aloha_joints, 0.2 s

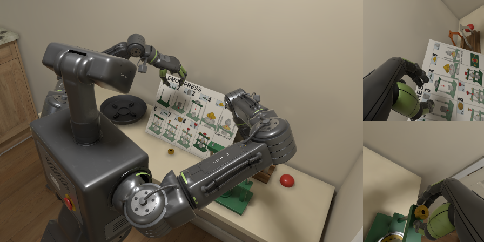R joints 113 20 -119 87 93 -102 144, 518 -187 240, 0 0 -100, 7 -100 0, 30, tips 14 24 124, 24 68 126, 6 69 125, -10 43 56, -22 41 51. L joints 65 59 -39 112 73 -72 1, 523 239 333, 31 1 -95, -73 64 -23, 34, tips 14 -22 124, 24 -71 125, 6 -71 125, -10 -40 66, -21 -39 60. Torso joints 469. Base. Camera -208 -533 977, 56 55 -62, 73 -68 7
[1.137, 1.024, -0.685, 1.956, 1.275, -1.256, 0.015, 0.36, 0.014, -0.022, 0.124, 0.024, -0.071, 0.125, 0.006, -0.071, 0.125, -0.010, -0.040, 0.066, -0.021, -0.039, 0.060, 1.980, 0.348, -2.079, 1.511, 1.615, -1.785, 2.520, 0.31, 0.014, 0.024, 0.124, 0.024, 0.068, 0.126, 0.006, 0.069, 0.125, -0.010, 0.043, 0.056, -0.022, 0.041, 0.051, 0.469, 0.000, 0.000, 0.000]

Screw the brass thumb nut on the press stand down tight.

[1.140, 1.023, -0.684, 1.958, 1.274, -1.259, 0.018, 0.36, 0.015, -0.021, 0.124, 0.024, -0.072, 0.125, 0.006, -0.071, 0.125, -0.010, -0.040, 0.066, -0.021, -0.039, 0.059, 2.038, 0.483, -2.086, 1.764, 1.393, -1.597, 2.196, 0.32, 0.014, 0.023, 0.124, 0.024, 0.069, 0.126, 0.006, 0.069, 0.125, -0.010, 0.043, 0.056, -0.021, 0.041, 0.052, 0.468, 0.000, 0.000, 0.000]
